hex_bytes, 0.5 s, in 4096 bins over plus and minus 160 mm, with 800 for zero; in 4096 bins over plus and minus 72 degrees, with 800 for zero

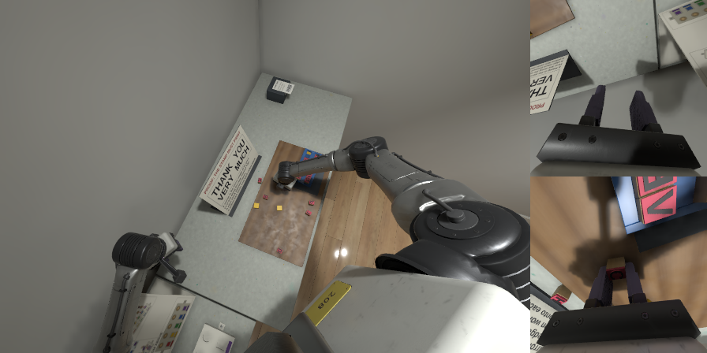R 90 933 316, 0 100 0, 84 0 -54, 23. L -299 668 7, 0 100 0, -77 0 -64, 40. Base. Head -40 69. Camera 965, 0 93 36, 100 0 0

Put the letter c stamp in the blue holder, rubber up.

84C7FC6137FA80387FFFF800800800800800800923800800800800800
